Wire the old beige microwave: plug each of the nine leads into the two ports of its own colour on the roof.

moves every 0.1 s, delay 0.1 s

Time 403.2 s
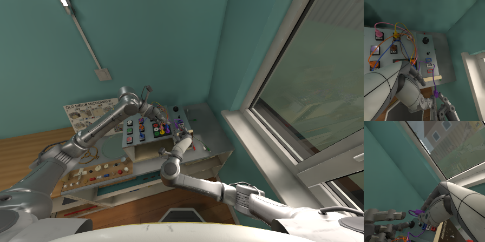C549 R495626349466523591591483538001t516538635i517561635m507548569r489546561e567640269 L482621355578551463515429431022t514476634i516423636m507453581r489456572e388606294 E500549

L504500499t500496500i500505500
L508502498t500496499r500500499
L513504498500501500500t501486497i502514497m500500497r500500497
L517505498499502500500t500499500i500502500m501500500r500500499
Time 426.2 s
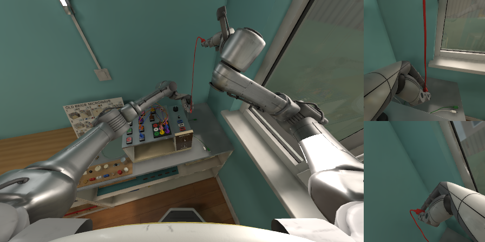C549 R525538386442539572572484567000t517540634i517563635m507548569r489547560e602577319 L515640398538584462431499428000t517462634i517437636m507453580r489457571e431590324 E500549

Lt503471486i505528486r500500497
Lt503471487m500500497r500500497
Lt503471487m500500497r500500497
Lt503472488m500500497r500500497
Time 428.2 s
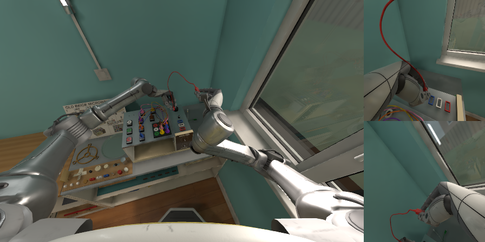C549 R519582357449529581583495555000t517540634i518563635m507548568r489547560e586628286 L483626389541586470441500419000t517459633i518438635m507452568r489453560e394589311 E500549

R493544473499504504500t501514496i502486495e497524458 L470502489500496501500t504472487
R490545480497503502500t501512496i502488495e498517468 L471503490501497501500t504472487
R487545488495502499500t500507498i500493498e494512477 L471503490501497501500t504472487
R482545495492501496500t500507498e490508486 L472503490500497501500t504472487
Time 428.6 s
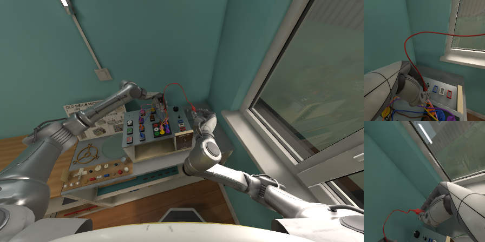C549 R515601348452529583586500550000t517540634i518563635m507548568r489547560e583636272 L470627385541587473446500416000t517459633i518438635m507452568r489453560e384589304 E500549

R480545500490500495500t501507498i501493498e486506493 L474502491500497500500t504472487
R480544502490500494500t500508498i501491497e485505497 L480502493500497500500t504472487
R482540502490500495500t501510497i502490496e485504498 L488500494t504472487
R487530501492500496500t501512496i502488496e488502499 L495499497t504472487
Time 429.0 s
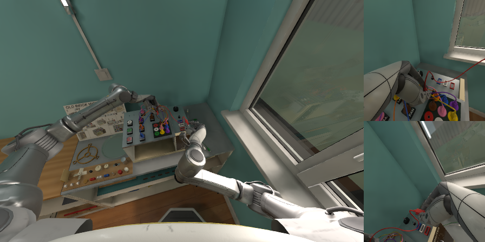C549 R507621348456543578587499549000t517539635i517563635m507548568r489547560e578639269 L461629382543587475450500413000t517459633i518438635m507452568r489453560e378589298 E500549

R492519500495499497500t501514495i502487495e492502500
R497509499t501512496i502489496e496501501
R500502499499500500500t500507498i501493498e499500502
Rt500507498
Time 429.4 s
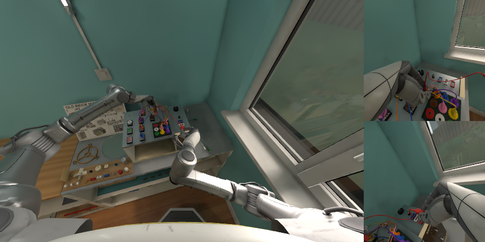C549 R503629348457550575587500550000t517540634i517563635m507548568r489547560e575639268 L460629382542587475450500414000t517459633i518438635m507452568r489453560e378589298 E500549

Rt501507498m500500501
Rt500507498 L501499498
hold
R502499499
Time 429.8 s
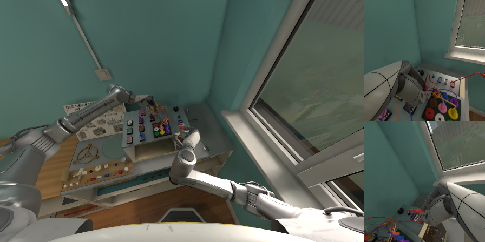C549 R503629348457550575587500550000t517539634i517563635m507548568r489547560e575639269 L460629382542587475450500414000t517459633i518438635m507452568r489453560e378589298 E500549

R503499499
hold
hold
hold
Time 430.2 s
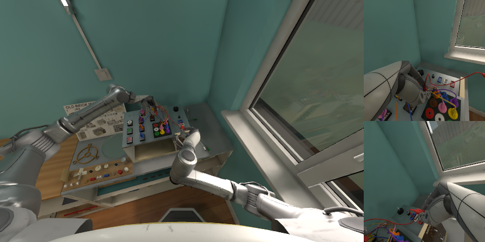C549 R503629348457550575587500550000t517539634i517563635m507548568r489547560e576639268 L459629382542587475450500414000t517459633i518438635m507452568r489453560e377589298 E500549

hold
hold
hold
hold
L499502496501500500500
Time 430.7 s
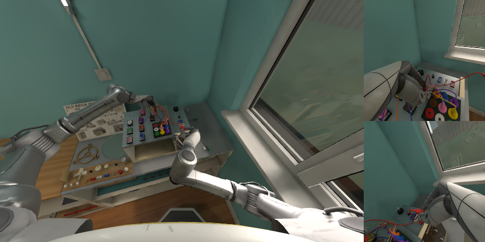C549 R503629348457550575587500550000t517539634i517563635m507548568r489547560e576639268 L460629382542587475450500414000t517459633i518438635m507452568r489453560e378589298 E500549

L497507493502500500500
L495514488503500500500
L495519486504500500500
L496524488
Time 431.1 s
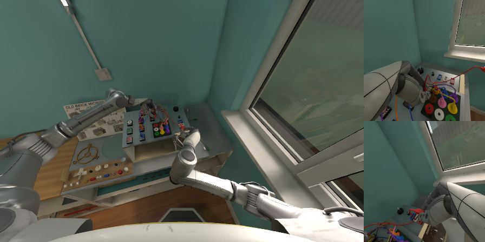C549 R503629348457550575587500550000t517539634i517563635m507548568r489547560e576639268 L457635378542588479450503414000t517459633i518438635m507452568r489453560e375592292 E500549

L498526492502500500500
L500523496
L501519498
L501513499
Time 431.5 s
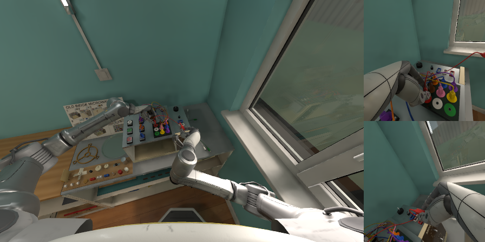C549 R504629349457550575587500550000t517539634i517563635m507548568r489547560e576639268 L456645376542588480450505414000t517459633i518438635m507452568r489453560e376597289 E500549

L501509498t503472487i504529486
L501506498t503472487
L500506498t503472487
Lt503472488i504529486
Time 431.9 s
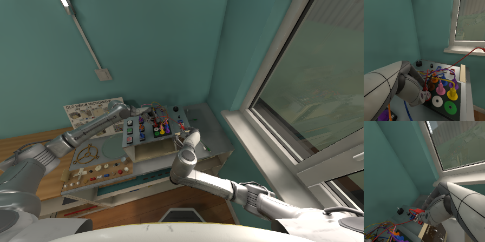C549 R503629349457550575587500550000t517539634i517563635m507548568r489547560e576639269 L456647377543588481450506414000t517459633i519438635m507452568r489453560e376598290 E500549

Lt503472488
Lt503472488
Lt503472487
Lt503472487
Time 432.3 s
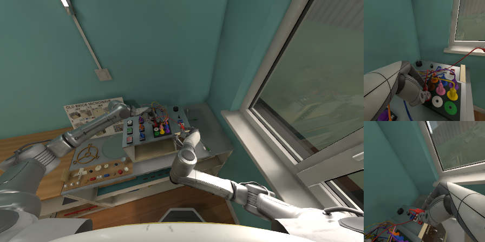C549 R503629349457550575587500550000t517539634i517563635m507548568r489547560e575639269 L456647377543588481450506414000t517459633i518438635m507452568r489453560e376598290 E500549

L500505499t503472487
L501504499t503472487
L501504499t503472488
Lt503472488
L500505499t503472488
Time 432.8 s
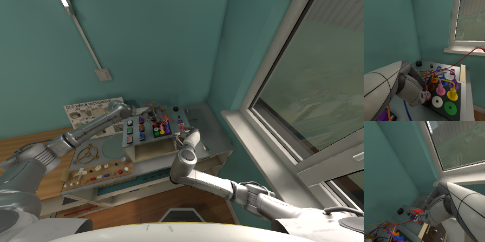C549 R503629349457550575587500550000t517539634i517563635m507548568r489547560e576639269 L457647377543588481450505414000t517459633i518438635m507452568r489453560e377598290 E500549

L500506498t503472487
Lt503472487
Lt503472487
L499506499t503472488
